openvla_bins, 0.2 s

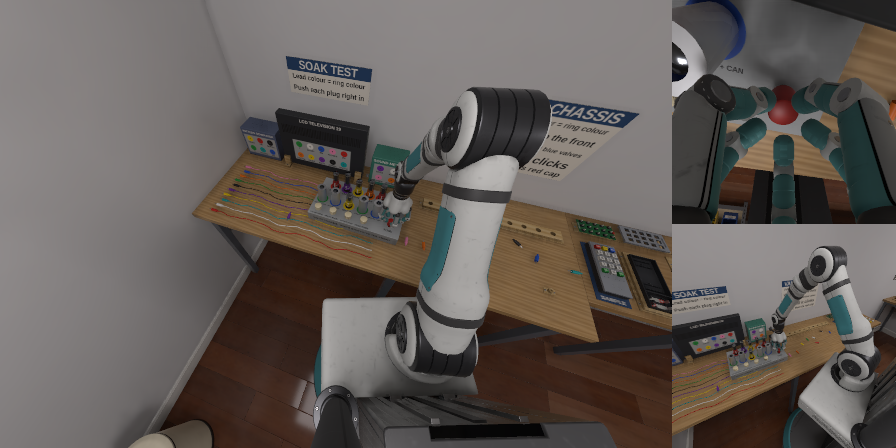R 229 -22 913, 0 56 83, 50 72 -48, 31, tips 0 -24 146, 22 -7 145, 13 19 146, -14 19 146, -21 -8 146. Base. Camera 857, 0 -55 -84

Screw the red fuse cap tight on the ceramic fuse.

128 128 128 128 85 61 51 128 128 128 128 128 129 128 129 129 128 128 128 128 128 128 128 128 128
